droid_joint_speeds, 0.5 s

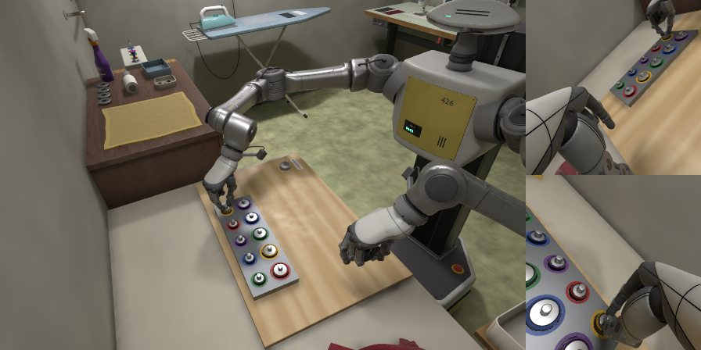R joints 75 52 -61 75 -111 62 -150, 768 -186 57, 0 0 -100, 98 18 0, 1, tips 16 38 134, 18 61 136, 7 48 68, -11 47 60. L joints 57 66 -41 125 66 -77 44, 621 215 126, 0 0 -100, -91 42 0, 36, tips 13 -15 134, 17 -87 135, 7 -47 80, -11 -43 71. Torso joints 544. Base. Camera 1003 483 713, -38 -68 -62, -84 53 -7

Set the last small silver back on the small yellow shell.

[-0.01, 0.00, 0.00, 0.00, 0.00, -0.01, 0.00, 0.94, -0.001, -0.016, 0.002, 0.000, 0.015, 0.002, 0.000, 0.000, 0.000, 0.000, 0.000, 0.000, 0.00, 0.00, 0.00, 0.00, 0.00, 0.00, 0.00, 0.65, 0.000, 0.000, 0.000, 0.000, 0.000, 0.000, 0.000, 0.000, 0.000, 0.000, 0.000, 0.000, 0.000, 0.000, 0.000, 0.000]
